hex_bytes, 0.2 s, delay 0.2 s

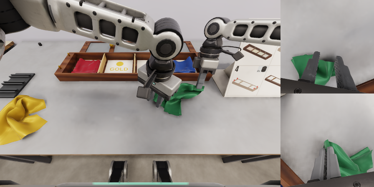R 251 349 315, 0 94 -34, -31 -32 -89, 2. L 48 314 215, 0 100 0, -74 0 68, 30. Base. Head 0 52. Camera 408, 0 79 61, 100 0 0

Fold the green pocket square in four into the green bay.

7F68027FF800800800FD273D74A8607F7802699B45800800800800800
